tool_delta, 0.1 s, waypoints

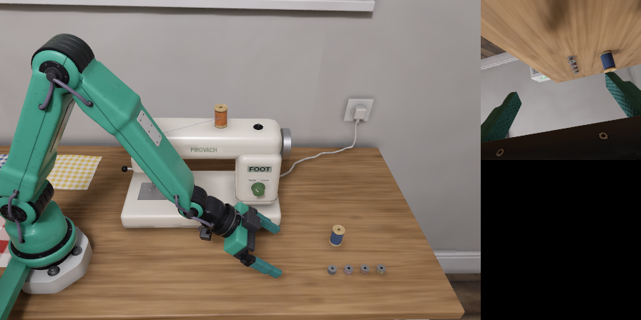R 96 673 533, 80 60 -4, 5 0 100, 110. Camera 775, 2 62 78, 100 -3 0

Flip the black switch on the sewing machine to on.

done
